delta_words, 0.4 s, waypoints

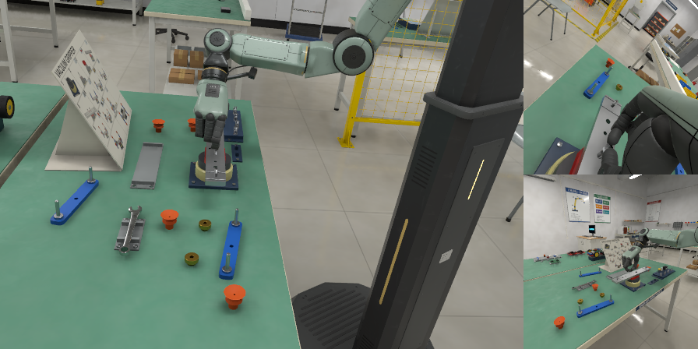R -62 524 1070, -1 100 -6, -1 -6 -100, 0, tips 22 41 129, 25 67 131, 8 53 76, -14 52 67. Base. Camera 1432, 6 48 87, 99 -11 0

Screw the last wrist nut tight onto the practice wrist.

R right 1 down 14 tipaway 0 close 1t501505498i501496498m500500500r500500500
